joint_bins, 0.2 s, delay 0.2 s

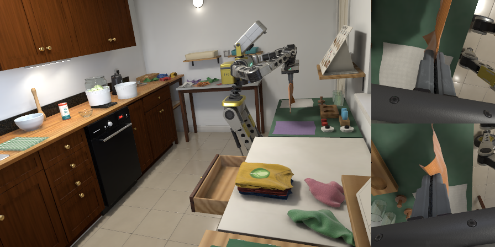R joints 86 58 -67 105 100 -101 137, 426 -239 1068, 1 19 -98, -100 -4 -2, 2. L joints 95 14 -79 91 96 -92 -9, 419 -37 1068, 2 -18 -98, -100 -3 -1, 2. Torso joints 426. Base. Camera 567 -2294 1501, -41 86 -31, 91 39 -14

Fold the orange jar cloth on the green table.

127 129 129 130 124 133 127 0 129 126 127 126 125 128 126 0 128 128 128 128
